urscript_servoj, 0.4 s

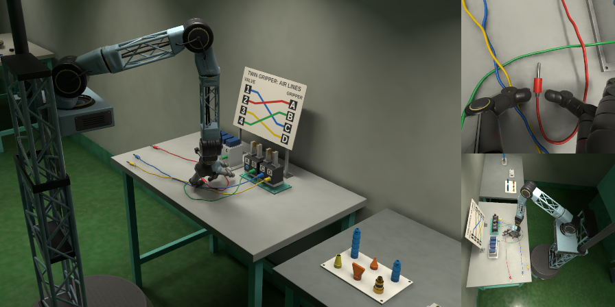R joints 24 69 0 111 -94 -31 70, 588 -76 13, 18 49 -85, 98 -4 18, 23, tips 0 -24 158, 30 125 157, 0 22 160, -30 124 157. Torso joints 750. Base. Camera -448 -1943 1116, 48 77 -41, 85 -53 0
servoj([0.4217, 1.2001, 0.0053, 1.9432, -1.6417, -0.5427, 1.2174])
rq_move(217)
set_thumb([0.000, -0.024, 0.158])
set_index([0.030, 0.125, 0.157])
set_middle([0.000, 0.022, 0.160])
set_ring([-0.030, 0.124, 0.157])
set_torso([0.750])
set_base([0.000, 0.000, 0.0000])

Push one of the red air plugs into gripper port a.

servoj([0.4236, 1.2014, 0.0069, 1.9432, -1.6378, -0.5423, 1.2120])
rq_move(235)
set_thumb([0.000, -0.019, 0.158])
set_index([0.030, 0.124, 0.157])
set_middle([0.000, 0.017, 0.160])
set_base([0.000, 0.000, -0.0001])
